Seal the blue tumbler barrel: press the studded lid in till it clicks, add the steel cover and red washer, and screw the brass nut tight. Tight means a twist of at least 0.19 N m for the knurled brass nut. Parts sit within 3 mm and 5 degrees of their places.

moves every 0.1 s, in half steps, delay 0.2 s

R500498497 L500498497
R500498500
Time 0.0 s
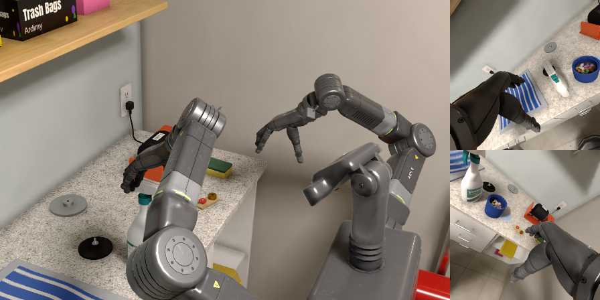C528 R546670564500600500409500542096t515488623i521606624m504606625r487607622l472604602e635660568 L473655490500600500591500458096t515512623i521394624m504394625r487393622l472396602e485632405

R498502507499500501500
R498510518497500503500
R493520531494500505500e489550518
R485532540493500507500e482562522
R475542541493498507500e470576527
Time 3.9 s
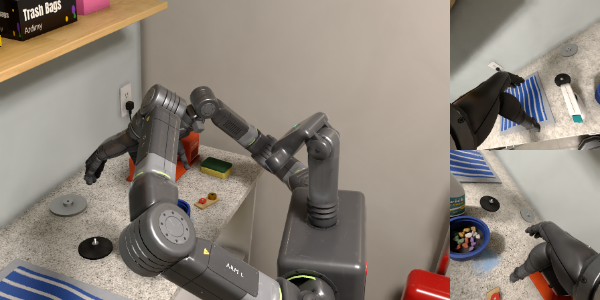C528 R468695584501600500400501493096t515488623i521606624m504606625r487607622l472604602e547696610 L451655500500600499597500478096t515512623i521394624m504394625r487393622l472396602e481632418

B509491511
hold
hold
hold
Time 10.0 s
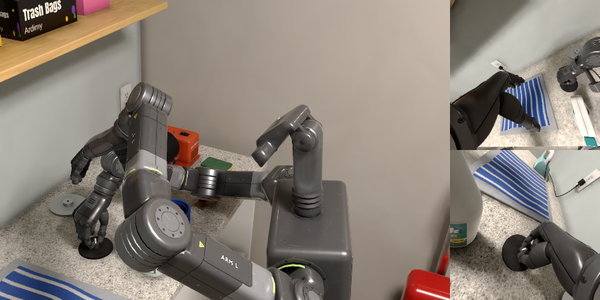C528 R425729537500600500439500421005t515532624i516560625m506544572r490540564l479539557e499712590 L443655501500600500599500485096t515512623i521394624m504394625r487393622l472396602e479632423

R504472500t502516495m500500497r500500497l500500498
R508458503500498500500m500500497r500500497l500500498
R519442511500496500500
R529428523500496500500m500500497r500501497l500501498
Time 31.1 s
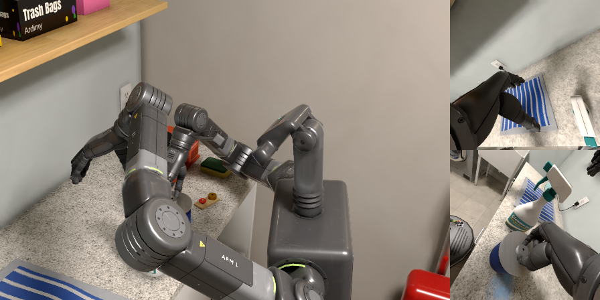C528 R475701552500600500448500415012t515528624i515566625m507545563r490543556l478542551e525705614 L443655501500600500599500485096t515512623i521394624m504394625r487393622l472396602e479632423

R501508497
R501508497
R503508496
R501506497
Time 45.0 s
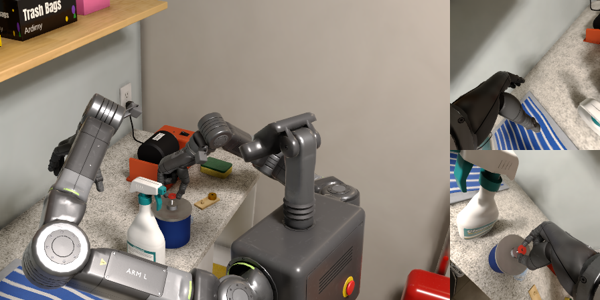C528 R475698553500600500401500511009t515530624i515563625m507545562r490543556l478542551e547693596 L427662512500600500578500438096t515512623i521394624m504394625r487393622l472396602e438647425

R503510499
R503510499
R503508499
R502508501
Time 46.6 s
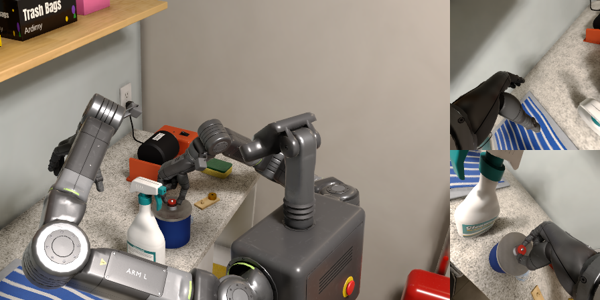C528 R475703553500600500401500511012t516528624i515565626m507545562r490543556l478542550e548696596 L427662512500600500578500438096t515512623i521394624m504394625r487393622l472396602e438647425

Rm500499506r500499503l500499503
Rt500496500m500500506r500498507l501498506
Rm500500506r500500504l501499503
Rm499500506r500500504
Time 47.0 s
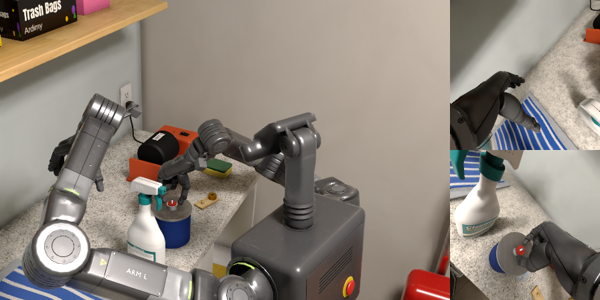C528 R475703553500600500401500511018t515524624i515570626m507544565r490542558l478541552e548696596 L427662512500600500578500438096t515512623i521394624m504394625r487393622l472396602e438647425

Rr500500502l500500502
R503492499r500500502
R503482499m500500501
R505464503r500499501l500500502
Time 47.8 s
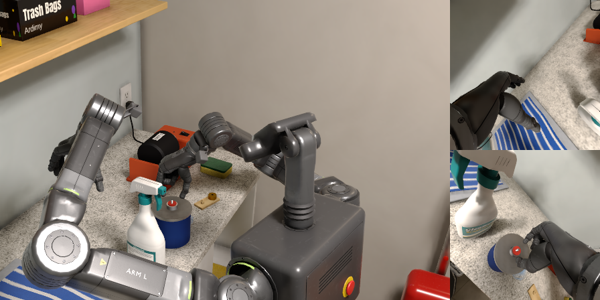C528 R476696554500600500401500511022t515521624i515573626m506543574r490541565l478540559e548692597 L427662512500600500578500438096t515512623i521394624m504394625r487393622l472396602e438646425

R507490507
hold
hold
hold
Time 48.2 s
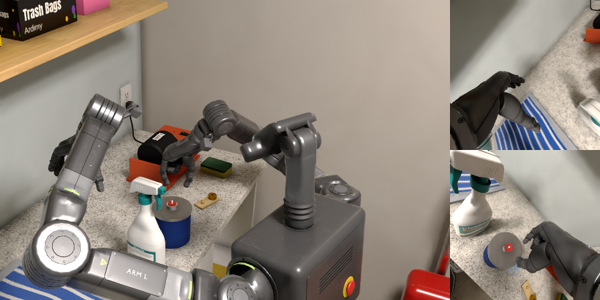C528 R478691557500600500401500511022t515521624i515573626m506543574r490540566l479539560e551686599 L428663512500600500578500438096t515512623i521394624m504394625r487393622l472396602e438647425

R503498499
Rt500496501i500505501m500500505
Rt500486502i502515502m499504521
Rt500475500i505525500m498525542
Rt500472498i505525498m498548543
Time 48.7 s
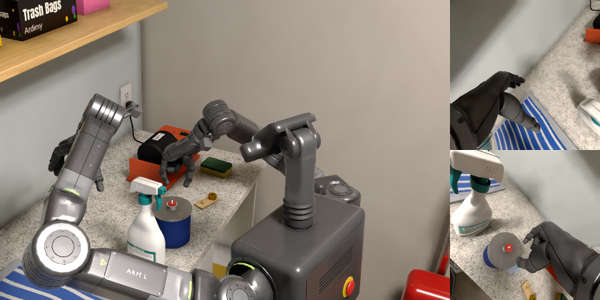C528 R478691557500600500401500511023t515521625i515574626m506543575r490540566l479539560e551686599 L428662512500600500578500438096t515512623i521394624m504394625r487393622l472396602e438647425

Rt500480497i506518497m501557527
Rm502536508
Rm502519500
Rm501507500
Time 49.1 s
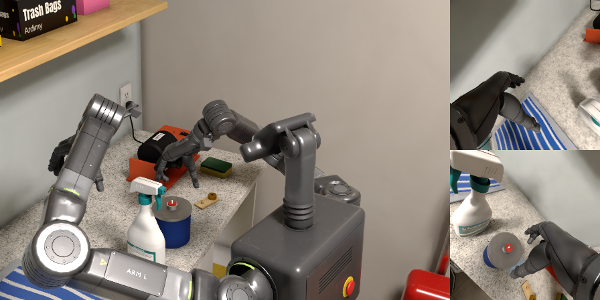C528 R478691557500600500401500511090t515491624i521603625m504587625r490540566l479539560e551686599 L427662512500600500578500438096t515512623i521394624m504394625r487393622l472396602e438647425

R503498499t500502501i501497501m500495501
R506500509500498500500t500508501i501491500m500487500
R513504521500496500500t500511501i500489500
R523510542500494500500t500513501i500490500m500489500
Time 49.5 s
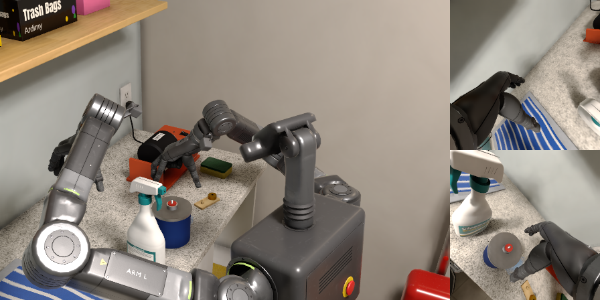C528 R478691557500600500401500511096t515488623i523604625m506604625r490540566l479539560e551686599 L427662512500600500578500438096t515512623i521394624m504394625r487393622l472396602e438647425

R532514560500492500500i500490499m500488500
R540524577500490500500i500488500m500488500
R548534587500488500500t500503498i500489500m500488500
R551546586500486500500t500508499i500488500m500488500
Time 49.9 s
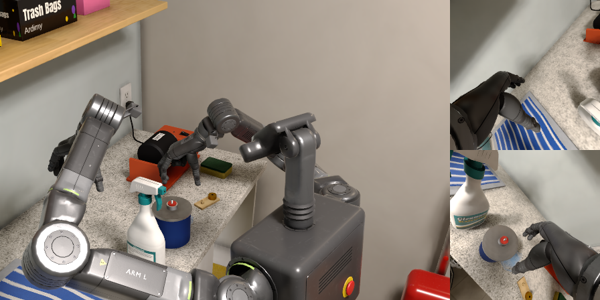C528 R481693565500600500400500507070t515503626i524590626m506587625r490540566l479539560e559689601 L427662512500600500578500438096t515512623i521394624m504394625r487393622l472396602e438647425

R548554580500488500500t500510500i500489500m500495500
R548560573500490500500t500511500i500495500m500495500
R547560570500490500500t500511500i500497500
R543552565500492500500t500501500i500498500l500500499
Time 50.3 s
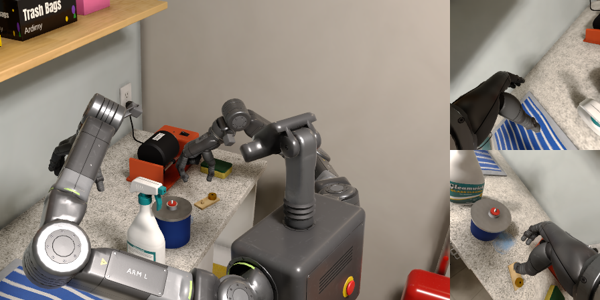C528 R491702582500600500400500498049t515510624i524574625m506573625r490540566l479539560e578696603 L428662512500600500578500438096t515512623i521394624m504394625r487393622l472396602e438647425

R539542557500494500500t501504499i500495499m500496499r500500498l500500498
R531530544502494501500t500503500i500499500m501500500r499500500l500501500
R523522534i500499500m500499500
R516514523500498500500t500507499i500498500m500498499r500500498l500500499
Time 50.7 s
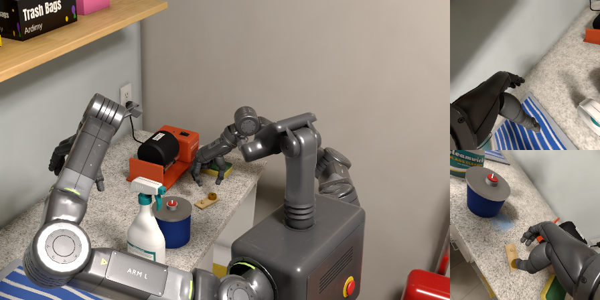C528 R500714596500600500400500492038t515518624i524570625m506570625r490540566l479539559e593700601 L428662512500600500578500438096t515512623i521394624m504394625r487393622l472396602e438647425

R510506514t500501500i500501500m500501500r501500500l500499500
R504502505i500502500
Rt500499501
hold
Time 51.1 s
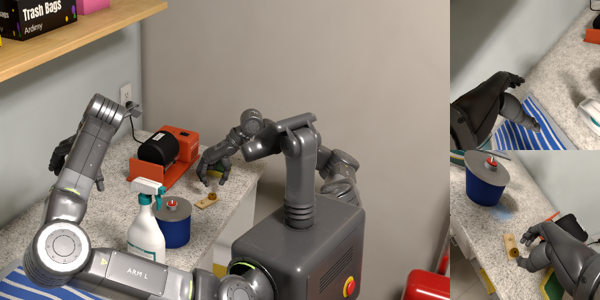C528 R503717602500600500400500490030t515524624i524568625m506569624r490540565l478539559e598700600 L428662512500600500578500438096t515512623i521394624m504394625r487393622l472396602e438647425

hold
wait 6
R501496496
hold
hold
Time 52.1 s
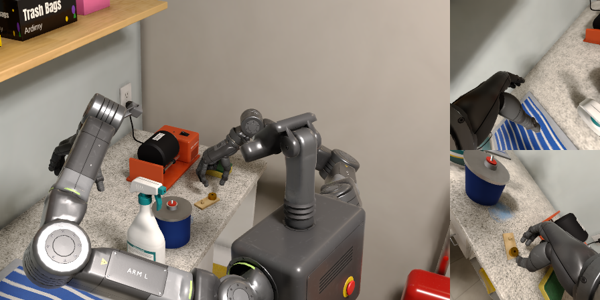C528 R503718602500600500400500490033t515523625i524571625m507571625r491540566l478538559e598700600 L428662512500600500578500438096t515512623i521394624m504394625r487393622l472396602e438647425

hold
R499510497
R498522496
R498534496e505506496
R498536496e508504496
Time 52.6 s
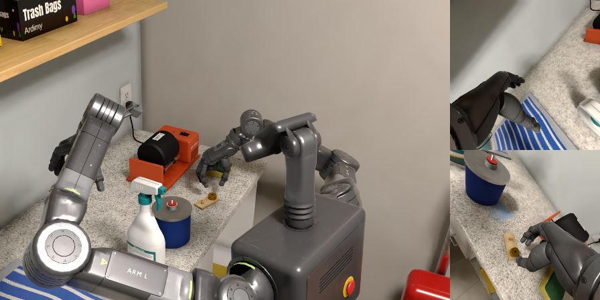C528 R503719602500600500400500490033t515523625i524571625m507571625r491540566l478538559e598700600 L428662512500600500578500438096t515512623i521394624m504394625r487393622l472396602e438647425

R498534496
R499530497t500504499i500498500m500498500
R501520498t500507499i500496500m500495500
R501510498t500506500i500496500
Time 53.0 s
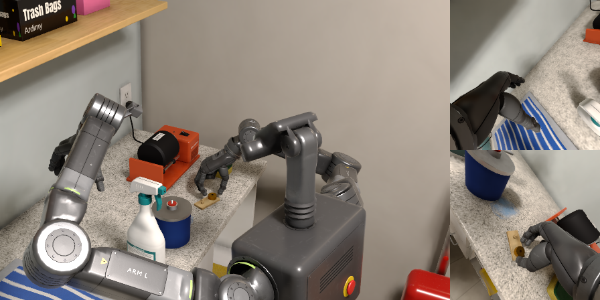C528 R502726602500600500400500490033t515523625i524571625m507571625r491540566l478538559e600701599 L428662512500600500578500438096t515512623i521394624m504394625r487393622l472396602e438646425

Ri500496500m500495500
Rt500503500i500496500m500495500
Rt500499500i500496500m500501500
Ri500495500m500501500
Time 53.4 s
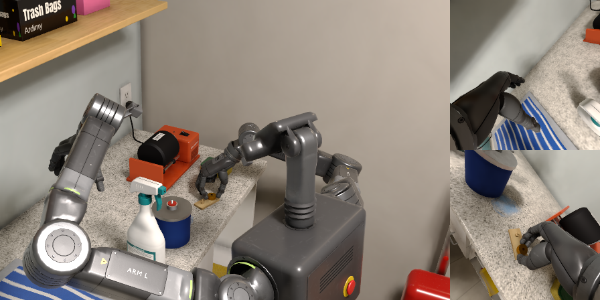C528 R502729602500600500400500490023t515529625i524566625m507566625r491540566l478538559e600702599 L428662512500600500578500438096t515512623i521394624m504394625r487393622l472396602e438646425

Rt500505499i500499500m500497499
Rt501511497i499498499m500494498r499500498l500501498
Ri499499499r499500497l501501497
R501494498t501511497i499496498m499495498
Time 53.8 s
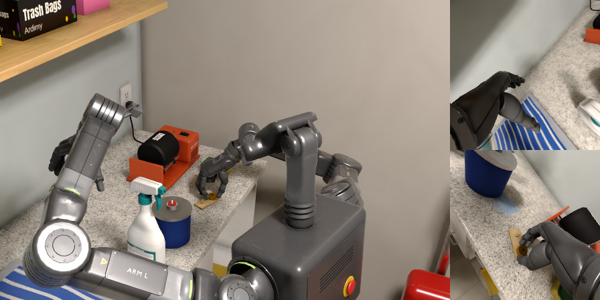C528 R502729602500600500400500490021t515528625i524564626m507565625r491540566l478538559e600702599 L428662512500600500578500438096t515512623i521394624m504394625r487393622l472396602e438646425

R501486498t501513497i499494498m499493498r500500497l501501497
R501472496500498500500t501513496i499493498r500500497
R498458492500494500500t501514496l500500498
R491446482500488500500m500493497r500501497l500500498
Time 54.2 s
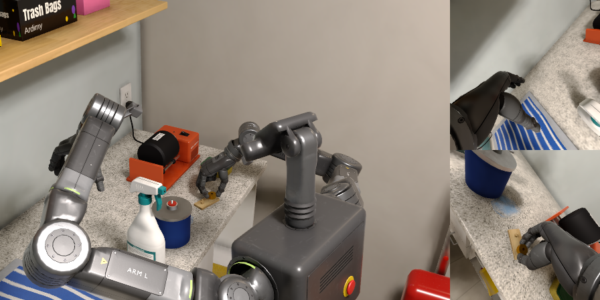C528 R503727602500600500400500490019t515530624i523564625m506564625r490540562l479540556e600702599 L428662512500600500578500438096t515512623i521394624m504394625r487393622l472396602e438646425

R481436463500480500500m500492497l500500498
R471430447501474498500
R464428435501470498500r500501498l500501498
R461430428500470500500t501514496i499493498r500501498
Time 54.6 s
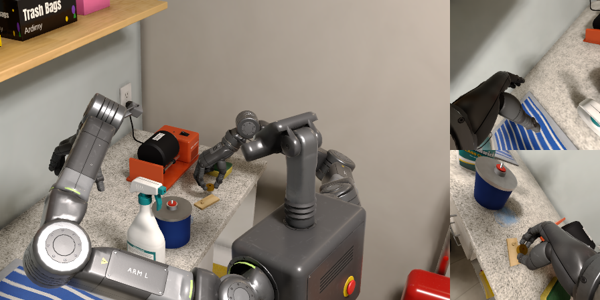C528 R500716597500600500402500480019t515530624i523564625m506564625r490541559l478540553e595701601 L428662512500600500578500438096t515512623i521394624m504394625r487393622l472396602e438646425

R459434425500470500500t501515496r500501498
R456440422500470500500r500501499l500501499
R449446421500472500500t501516495i499492498
R449456418499474502500m500491497
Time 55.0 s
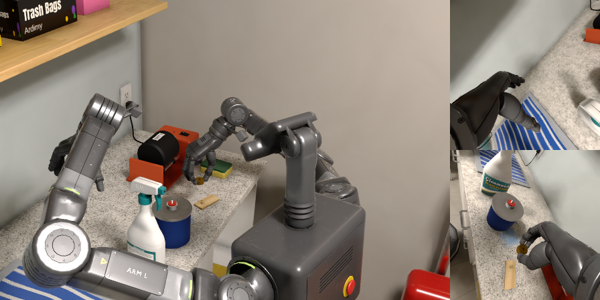C528 R492703582500600500409500459019t515530624i524564625m506564625r490542557l478541551e578698602 L428662512500600500578500438096t515512623i521394624m504394625r487393622l472396602e438646425

R449468418499476502500e418480486
R453480423499478502500t501517495e427482483
R460490430500480500500m500491496
R468496440500484500500
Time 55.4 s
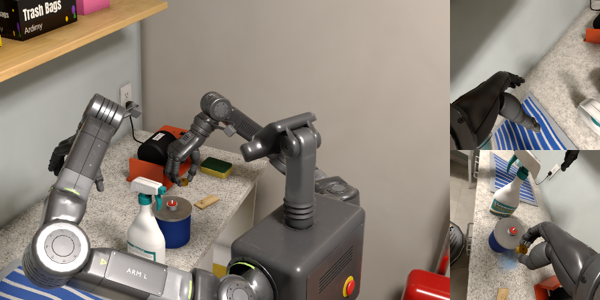C528 R481695566500600500418500443019t515530624i524564625m506564625r490542556l478542551e560694601 L427663512500600500578500438096t515512623i521394624m504394625r487393622l472396602e438646425

R476498453500488500500t501518494i499491497m500490496
R483498467499492502500
R490498479
R496500488499498502500
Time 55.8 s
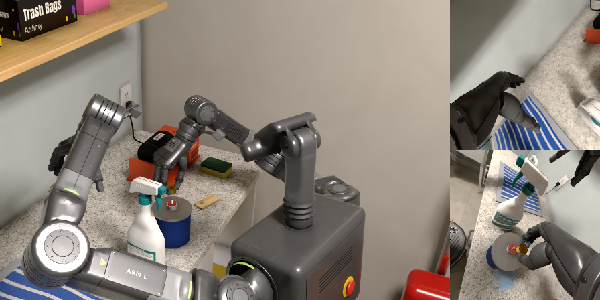C528 R474694555501600500424501435019t515530624i524564625m507564625r490542556l478542551e548692597 L427662512500600500578500438096t515512623i521394624m504394625r487393622l472396602e438646425

hold
hold
hold
hold
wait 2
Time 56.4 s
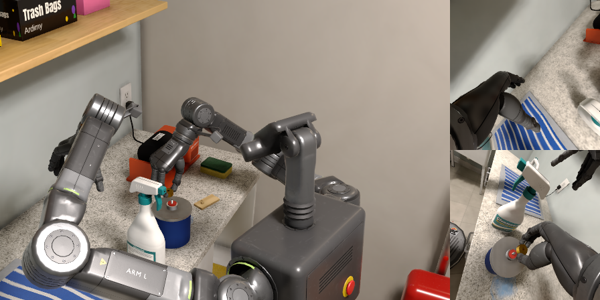C528 R473695552500600500425500433019t515530624i524563625m507564625r490542556l478542551e546692596 L427662512500600500578500438096t515512623i521394624m504394625r487393622l472396602e438646425

hold
hold
hold
R503498502
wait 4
R506500499
R508504498
R508506498
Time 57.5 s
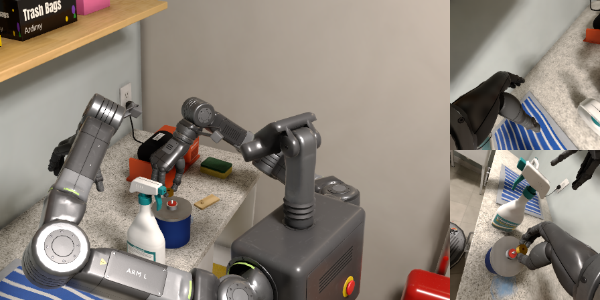C528 R473695553500600500425500433019t515530624i524563625m507564625r490542556l478542551e546692596 L427662512500600500578500438096t515512623i521394624m504394625r487393622l472396602e438646425

R507506500
R509506501
R510508499
R508508498
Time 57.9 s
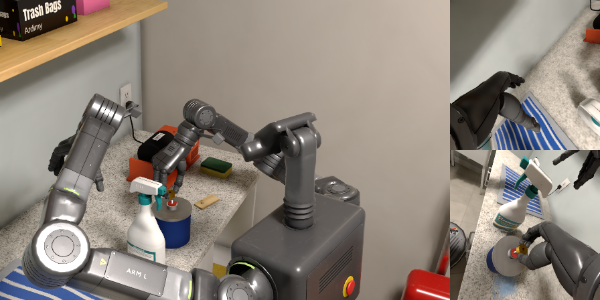C528 R474696553500600500425499433019t515530624i524563625m507564625r490542556l478542551e547693596 L427662512500600500578500438096t515512623i521394624m504394625r487393622l472396602e438646425

R506508499
R503508499
R503508499t502519494m499490496
R503508499
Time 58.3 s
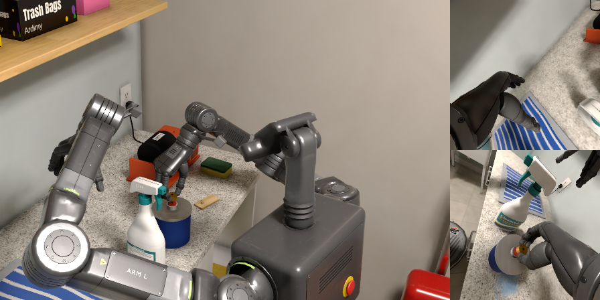C528 R475698553500600500425500434019t515530624i524563625m507564625r490542556l478542551e549695597 L427662512500600500578500438096t515512623i521394624m504394625r487393622l472396602e438646425

R503508499
hold
hold
R503500499501516498500
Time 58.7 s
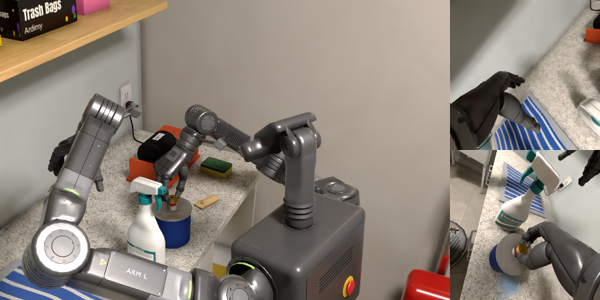C528 R475700553500600500425500433018t515530624i524564625m506564625r490542556l478542551e550696597 L427662512500600500578500438096t515512623i521394624m504394625r487393622l472396602e438646425

R503500499501536498500
R503500499500558500500
R503500499500574500500
R503500499500582500500
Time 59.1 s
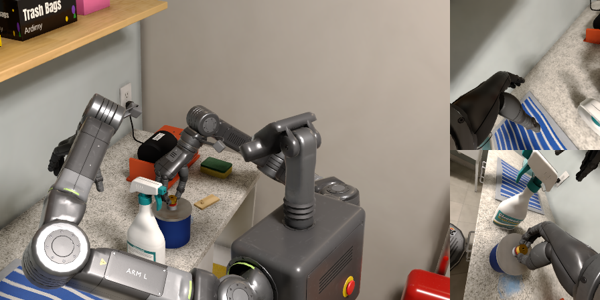C528 R475700553500600500418500442018t515530624i524564625m506564625r490542556l478542551e550695597 L427662512500600500578500438096t515512623i521394624m504394625r487393622l472396602e438646425

R502500501502584501500
R502500501502584501500
R500500500500578500500t502514496i498493498m500492497
R500500500500536500500t500505499i499498500m500497499
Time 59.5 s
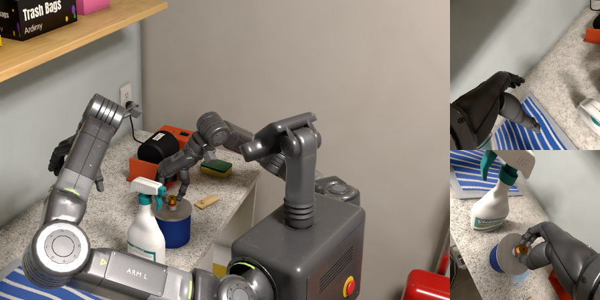C528 R475700553500600500400500493018t515530624i524564625m506564625r490542556l478542551e551692598 L428662512500600500578500438096t515512623i521394624m504394625r487393622l472396602e438646425

R502500501500486500500t499500500i500501500m500501500
R502500501501436498500t500499500i501502500m500502500
R502500501501402498500i500502500m500503500
R502498501500386500500t500499500i500502500m500503500
